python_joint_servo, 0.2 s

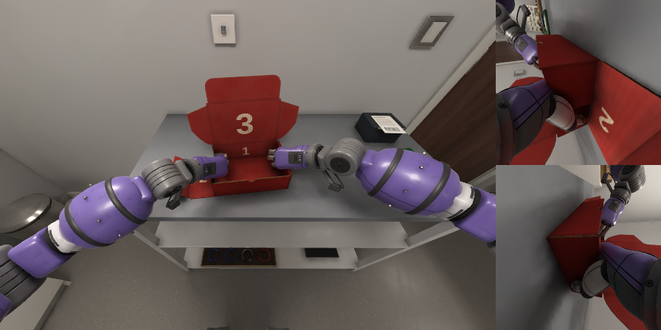R joints 79 53 -66 106 66 -29 -63, 575 -112 29, 74 5 -67, -7 100 0, 4, tips 16 40 123, 22 58 124, 4 59 125, -12 60 121. L joints 59 45 -49 116 25 -43 -44, 561 109 25, 83 15 -54, -12 99 10, 0, tips 17 -40 124, 22 -53 125, 3 -51 123, -12 -49 120. Torso joints 384. Base. Head 0 48. Camera 178 0 442, 67 0 -74, 0 -100 0
right.servo_j([1.379, 0.921, -1.155, 1.853, 1.148, -0.512, -1.097])
right.gripper.move(0.004)
right.move_thumb(0.016, 0.040, 0.123)
right.move_index(0.022, 0.058, 0.124)
right.move_middle(0.004, 0.059, 0.125)
right.move_ring(-0.012, 0.060, 0.121)
left.servo_j([1.032, 0.785, -0.852, 2.028, 0.445, -0.747, -0.762])
left.gripper.move(0.000)
left.move_thumb(0.017, -0.040, 0.124)
left.move_index(0.022, -0.053, 0.125)
left.move_middle(0.003, -0.051, 0.123)
left.move_ring(-0.012, -0.049, 0.120)
torso.move(0.384)
base.move(0.000, 0.000, 0.000)
head.move(0.000, 0.839)

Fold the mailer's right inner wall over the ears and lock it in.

right.servo_j([1.368, 0.922, -1.172, 1.819, 1.212, -0.452, -1.188])
right.gripper.move(0.000)
right.move_thumb(0.017, 0.060, 0.114)
right.move_index(0.020, 0.050, 0.120)
right.move_middle(0.004, 0.051, 0.121)
right.move_ring(-0.012, 0.057, 0.120)
left.servo_j([0.955, 0.775, -0.839, 1.996, 0.320, -0.636, -0.765])
left.move_thumb(0.020, -0.076, 0.104)
left.move_index(0.019, -0.031, 0.114)
left.move_middle(0.004, -0.044, 0.120)
left.move_ring(-0.012, -0.048, 0.119)
